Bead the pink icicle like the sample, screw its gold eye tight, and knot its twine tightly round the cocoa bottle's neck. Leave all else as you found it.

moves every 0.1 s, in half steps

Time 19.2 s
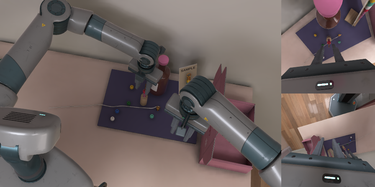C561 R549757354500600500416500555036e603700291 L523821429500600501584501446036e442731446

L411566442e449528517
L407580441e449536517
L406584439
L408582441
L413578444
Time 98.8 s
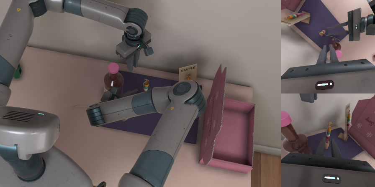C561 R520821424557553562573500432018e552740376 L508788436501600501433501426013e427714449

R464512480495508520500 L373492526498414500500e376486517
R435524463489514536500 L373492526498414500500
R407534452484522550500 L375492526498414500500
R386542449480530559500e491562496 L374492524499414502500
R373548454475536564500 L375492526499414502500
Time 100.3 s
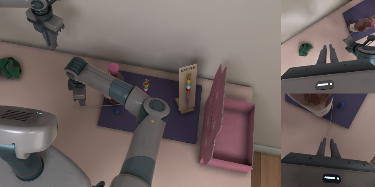C561 R459845424500600500507500400019e530774377 L432785455501600500587499451013e348717439

L466498505500474502500
R502500500 Le490498494
L496498499
hold
hold
hold
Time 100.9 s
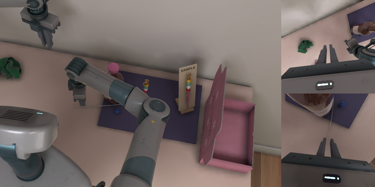C561 R459845425500600500507500400019e530774377 L428785456500600500592500461013e345717436

R489512497
R479528497500502500500
R473546499500504500500
R477554500
R484550500
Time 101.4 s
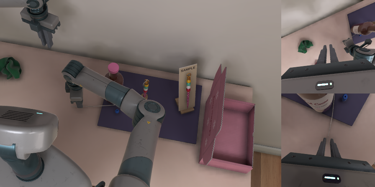C561 R455852425500600500506500400019e525778376 L428785456500600501592500461013e345717436

R493542498
R500526498
R501512498500500500482
R501502498
hold
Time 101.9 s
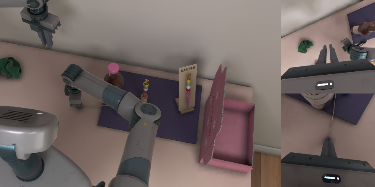C561 R455858425500600500506500400000e523780376 L428785456500600501592500461013e345717437

hold
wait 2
R499498496
R499482496
R500462498
R504434499
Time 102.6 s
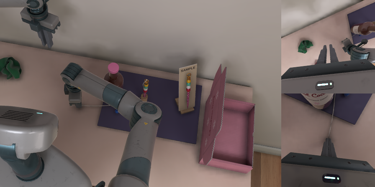C561 R454854425500600500506500400000e524779376 L428785456500600500592500461013e345717437

R506414499500496500500e520452515
R514398498500492502500e527442518
R518390499503486503500
R531384498503478503500
R539378498503470505500
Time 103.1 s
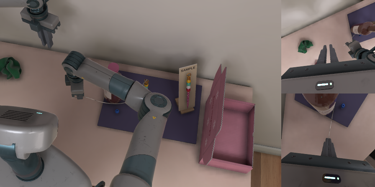C561 R458833425498600502515502401000e530768379 L428785456500600500592500461013e345717437

R548374500503466505500
R550374502505462505500
R552372501505462505500
R554374501506460507500
R558374502508456506500
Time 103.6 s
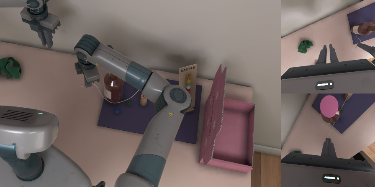C561 R469806426493600505541507409000e543753378 L428785456500600500592500461013e345717436

R565378502510452506500
R577386503512444505500
R585398503514438507500
R587420502514438507500
R581442502514442507500
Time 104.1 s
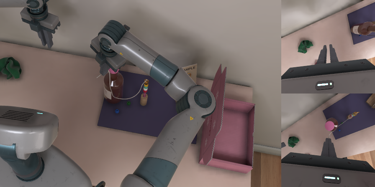C561 R485785427486598510574517435000e559741372 L428785456500600500592500461013e345717436

R563466503512454505500
R548480502511464503500
R545486507513462501500
R553490513515452502500
R559498528521440503500
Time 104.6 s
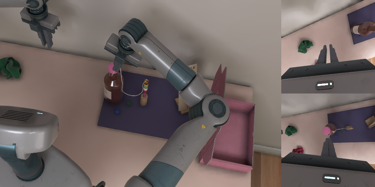C561 R497781429479597513590524464000e569740365 L428785456500600500592500461013e344717436

R557510545526430504500
R540526568529426501500
R520542586531426500500
R498554596531430498500
R487558596529436499500
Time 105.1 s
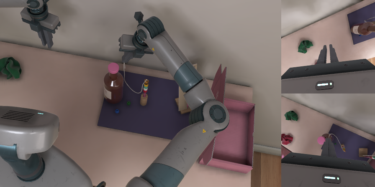C561 R503788445470593519594527519000e570746363 L428785456500600501592500461013e344717436

R485548578524450498500
R490534556518466499500
R495518530512482499500
hold
hold
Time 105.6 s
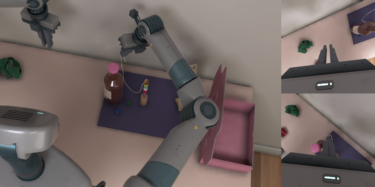C561 R501794455466592521589524540000e564750367 L428785456500600501592500461013e345717436

hold
hold
hold
hold
hold
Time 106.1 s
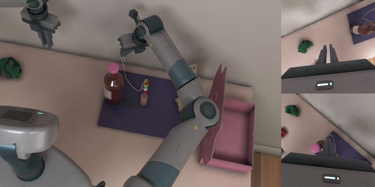C561 R501794455466592522589523540000e564751367 L428785456500600501592500461013e345717436

hold
hold
hold
hold
hold
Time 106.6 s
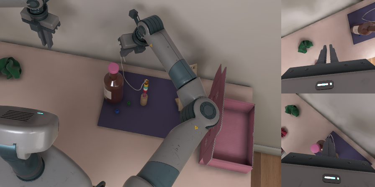C561 R501794455466592522589523540000e564751367 L428785456500600501592500461013e345717436

hold
hold
hold
hold
Re500488502
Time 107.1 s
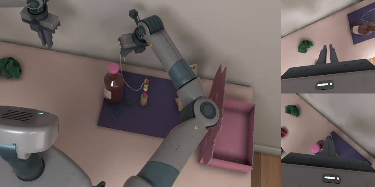C561 R501794455466592522589523540000e564751367 L428785456500600501592500461013e345717436

Re507462502
R500496498e512444499
Re512430499
Re508426500
Re506426500
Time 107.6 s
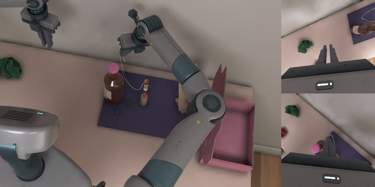C561 R501794456466592522589523540000e566739367 L428785456500600501592500461013e345717436

Re502424500
Re496430501
R501498496e489422505
Re490434502
hold
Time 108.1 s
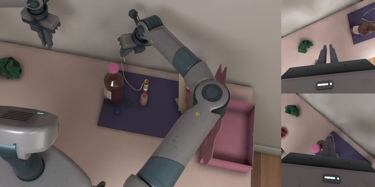C561 R501794455466592522589523540000e566724367 L428785456500600500592500461013e345717436

hold
hold
hold
R501498498
hold
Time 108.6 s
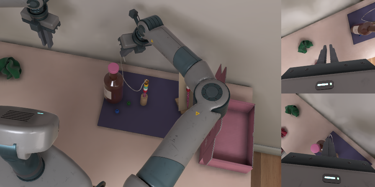C561 R501794456466592522589523540000e566723367 L428785456500600501592500461013e345717436

hold
hold
hold
hold
hold
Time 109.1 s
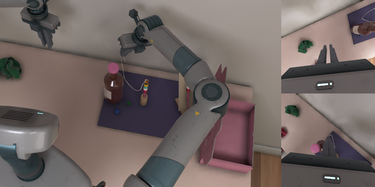C561 R501794456466592522589523540000e566723367 L428785456500600501592500461013e345717436

hold
hold
hold
hold
hold
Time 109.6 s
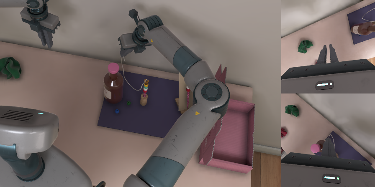C561 R501794456466592522589523540000e566723367 L428785456500600501592500461013e345717436

hold
hold
hold
hold
hold
R483502496
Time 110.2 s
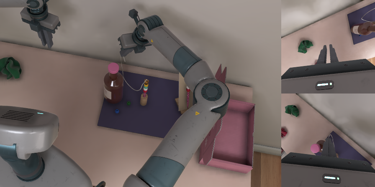C561 R501794456466592522589523540000e566723367 L428785456500600501592500461013e345717436

R462508495500504502500
R430516493499506502500
R409522490497510503500
R395524475495512503500e449498534
R398524456495514503500e462490522 L503498495
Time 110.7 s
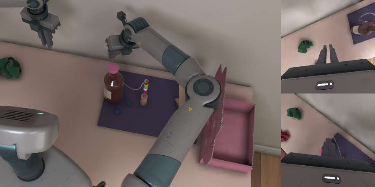C561 R487798454466591522590525535000e560723371 L428785456500600501592500461013e344717436

R421518425493514506500e489482505 L518496491504500499500
R449512399493512506500 L539492484509500496500
R492510387491512506500 L576492472519500493500
R523510387491514506500 L606492462526500489500
R559514400489514507500 L629494457530500488500e596468544
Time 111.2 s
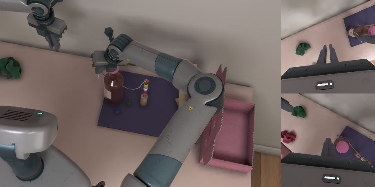C561 R477802436465591521592530525000e564718368 L438784452504600509592500462013e351715440

R586516418490514509500 L641496454533502485500e619466546
R606516431490510511500 L647496452535502485500e636464546
R616516437491506513500 L648496450535502485500e654470543
R617514439494500516500 L648496450535500483500e670472535
R615510442494498516500 L648494448535500483500
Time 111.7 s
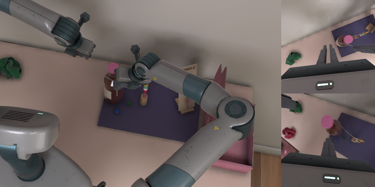C561 R498805421459589518591539516000e584722350 L468784443513593534592501461013e381707449

R604510440493498514500 L648494448535500483500
R594508441494498510500 L646496448535500485500
R582506442493498506500 L642508451535502485500e701504488
R574504444495498503500 L633524456533502485500e691522478
R569504445494498501500 L600556464526502487500e652550480
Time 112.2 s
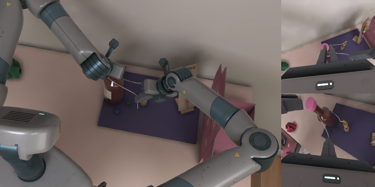C561 R518807409452587514587546516000e597729331 L499785433523580556592501461013e423706449

R567506446494498501500 L564582475516500492500e605570490
R564506444494498501500 L528584489e557570498
R562506445494498501500 L507568496e527556501
R560504445494498500500 L500540498e507532504
R561504447494498500500
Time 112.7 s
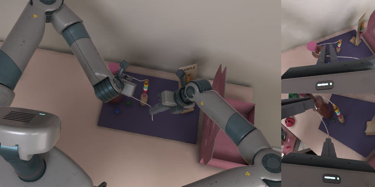C561 R531809398450586510586548515000e603731316 L507799430525575562592501461013e438718447

R554502453
R542502462496498501500
R525500477
R512500489
hold
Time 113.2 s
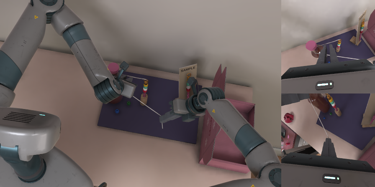C561 R541809390450586507586549515000e606732308 L507800430526575561592500461013e438718447

hold
R496498499
hold
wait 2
R494498501 L496498501
L494498501
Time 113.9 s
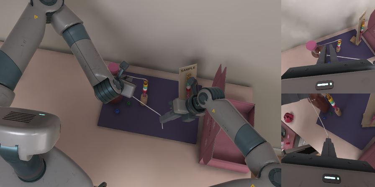C561 R541809390450586507586549515000e606732308 L507800430526575561592500461013e438718447

hold
hold
hold
hold
L499514502500500498505
L502532508
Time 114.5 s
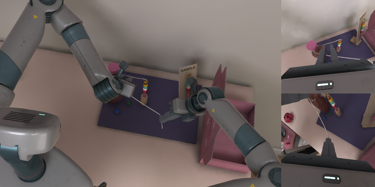C561 R541809390450586507586549515000e606732309 L507800430526575561592500461016e437719447

L503552514
L504560517502502500500e503546503
L505556519e504540501
R498496500 L505548519e500532502
R495484512498504500500 L505534519
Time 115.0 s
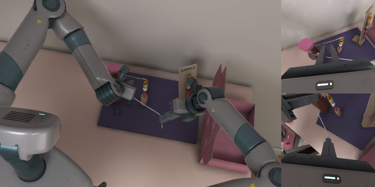C561 R541809391450586507586549515000e606732309 L509812434526574562592500461018e438727448

R492468527498506499500 L505526521
R491446552498510499500 L509522529
R489426571496514499500e479458557 L511522534
R486414584496518499500e474452567 L513520536
R485410588494520500500e470450568 L512516532
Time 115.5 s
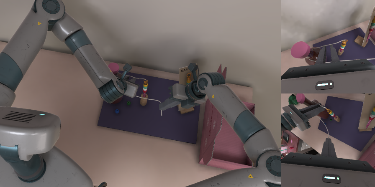C561 R540798401451587509587549507000e603725317 L511818440526574562592500461018e436730448

R476414593494522501500e464454575 L508508523
R468420593494524501500
R453430597492526502500
R443442599492528502500
R435452601490530502500
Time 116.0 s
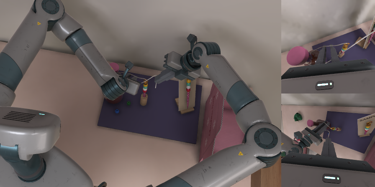C561 R534784419452587512586550491000e594716333 L512819443527574562592500460018e435731449

R435462601492530502500
R444484603494526501500
R458510602496522501500
R470536601498520500500
R479554594500516500500
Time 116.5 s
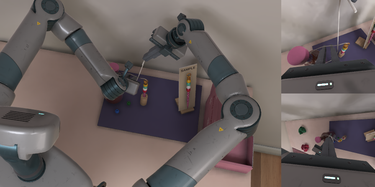C561 R522781444453587516582550470000e581715352 L512819443527574562592500460018e435731449

R480572573502512500500
R479586549
R481592523502504500500
R483590504
R484582494e492542510
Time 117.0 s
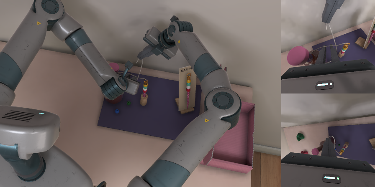C561 R519796455454587519580550466000e574726361 L512819443527574562592500460018e435731449

R484574487
R489562490
R494558491
R499550496
R501542496
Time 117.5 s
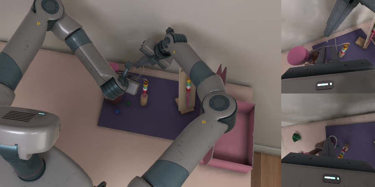C561 R516811453454587519580550466000e573732362 L512819443527574562592500460018e435731449

R500526498
hold
hold
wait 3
R501498496
L501498496
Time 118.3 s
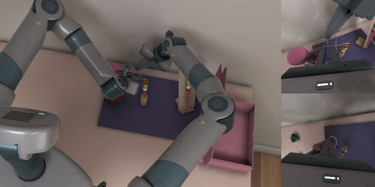C561 R517816453454587519580550466000e573735362 L512819443527574562592500460018e435731449

hold
R501498496
hold
hold
hold
R494498491
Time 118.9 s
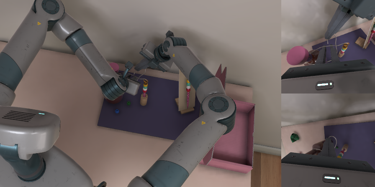C561 R517816453454587519580550466000e574734361 L512819443527574562592500460018e436731449

R487498483
R485498473
R486498470502500500500 L500498498
R490498478
hold
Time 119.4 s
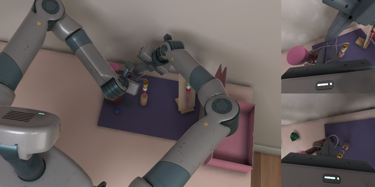C561 R515816449454587520580550466000e576733359 L512819443527574562592500460018e436731449

hold
hold
hold
hold
L500498498500500500491
L500498498500500500491
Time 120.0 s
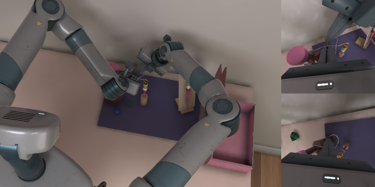C561 R514816448454587520580550466000e576733359 L513819443527574562592500460008e436731449

L500498498500500500495
hold
hold
hold
hold
R500498498
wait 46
R500498498500500500513
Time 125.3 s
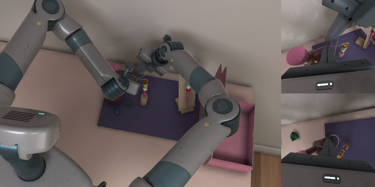C561 R514816448454587520580550466000e576733359 L513819443527574562592500460000e436731449

hold
hold
hold
hold
R506486499
